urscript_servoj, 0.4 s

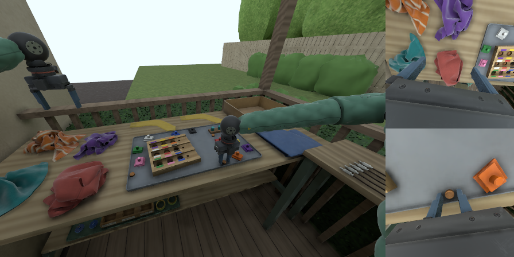R joints 111 57 -121 129 -89 73 -121, 590 -251 824, 0 0 -100, 16 -99 0, 34. L joints 116 63 -98 99 104 -103 36, 739 451 1107, 0 0 -100, 0 -100 0, 110. Torso joints 531. Camera 145 -14 1315, 84 -13 -53, -16 -99 0
servoj([1.9417, 1.0018, -2.1132, 2.2473, -1.5577, 1.2721, -2.1114]) # right
rq_move(176) # right
servoj([2.0229, 1.1016, -1.7154, 1.7236, 1.8113, -1.7936, 0.6343]) # left
rq_move(0) # left
set_torso([0.531])

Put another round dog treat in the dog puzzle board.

servoj([1.9555, 1.0001, -2.1190, 2.2487, -1.5485, 1.2720, -2.1123]) # right
rq_move(206) # right
